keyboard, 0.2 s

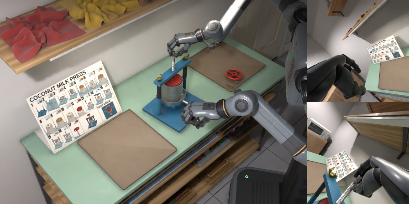R 96 1104 1443, -48 88 -3, -88 -48 -2, 14, tips 14 30 123, 25 62 125, 6 59 123, -13 41 61. L 134 1003 911, -33 94 7, 92 34 -20, 24, tips 17 -18 124, 26 -74 125, 6 -44 75, -13 -40 66. Base. Camera 2236, 0 70 71, 100 0 0

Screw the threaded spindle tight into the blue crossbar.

R> f1 e20 x14 thumb 1 1 -1 index 0 -1 0 middle 0 -1 0 ring 0 1 -2
